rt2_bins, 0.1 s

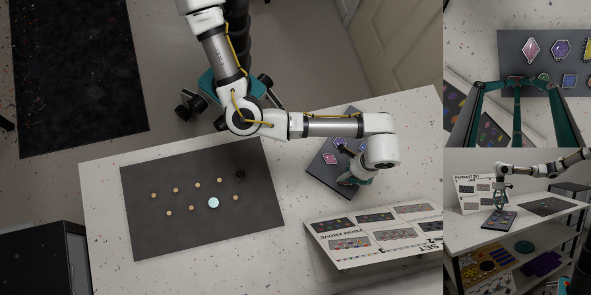R 658 -182 49, 0 1 -100, 41 91 0, 8, tips 0 -10 200, 9 5 199, -9 5 200. Base. Camera 544 -661 1242, -21 22 -95, 74 67 -1

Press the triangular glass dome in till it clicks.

0 128 128 128 128 128 128 243 128 128 128 128 128 128 128 128 128 128 128 128
